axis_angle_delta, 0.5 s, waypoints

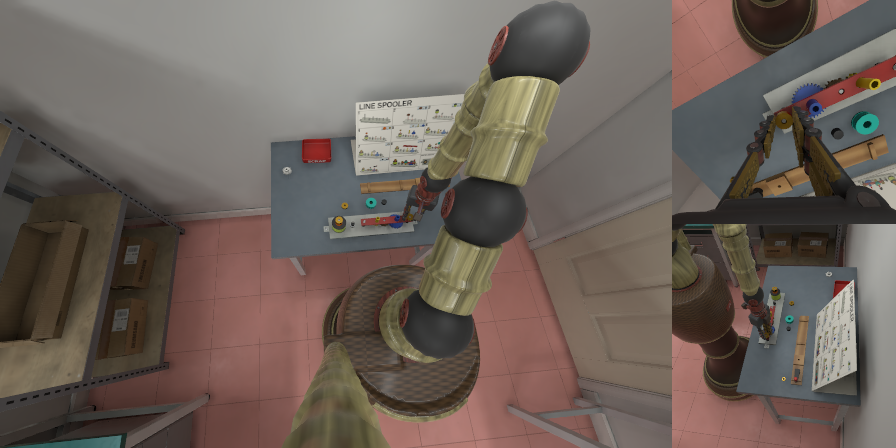R 422 -118 72, 1 -1 -100, 36 93 0, 26. Camera 35 188 1021, 36 -2 -93, -4 -100 0

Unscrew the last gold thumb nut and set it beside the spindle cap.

position: 0.0 0.0 0.0; rotation: 0.00 0.00 1.00 63.1; gripper: 1.6
